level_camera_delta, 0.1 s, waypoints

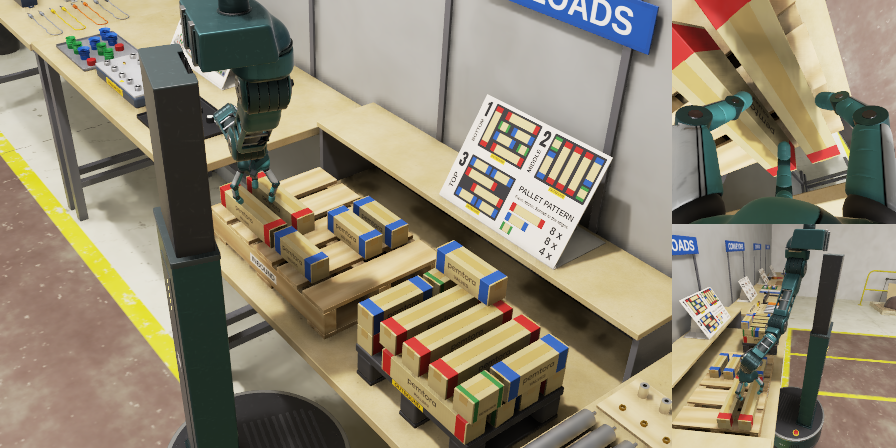R -241 1328 2104, 0 100 0, -91 0 41, 84, tips 0 -50 153, 43 25 152, -44 25 152. Base. Camera 1520, 0 56 83, 100 1 0

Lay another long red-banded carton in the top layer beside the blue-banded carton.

R500508499499501500504t500496500i504502500m497501500 B500500500
